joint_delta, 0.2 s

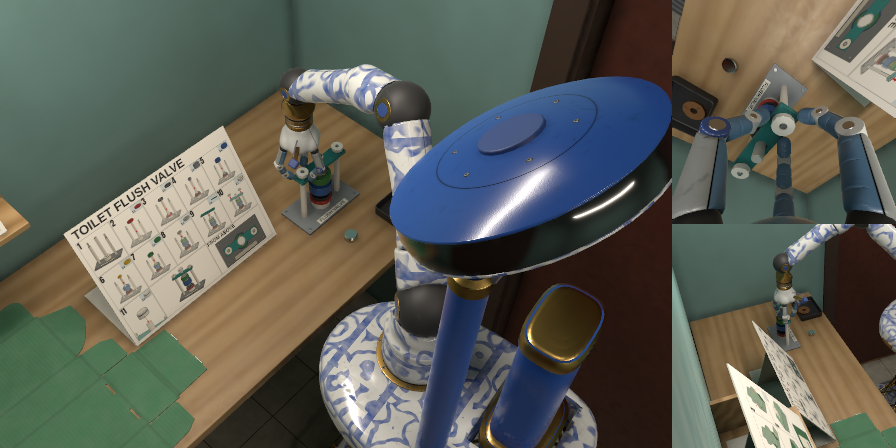R joints 48 44 33 85 -26 59 -9, 531 -240 170, -1 0 -100, 100 1 -1, 38, tips 0 -27 147, 23 13 146, -23 13 147. Torso joints 584. Base. Camera -247 678 1472, 37 -50 -78, -80 -60 0

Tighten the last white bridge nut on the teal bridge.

R536515555504457509255499i501500500m500500500
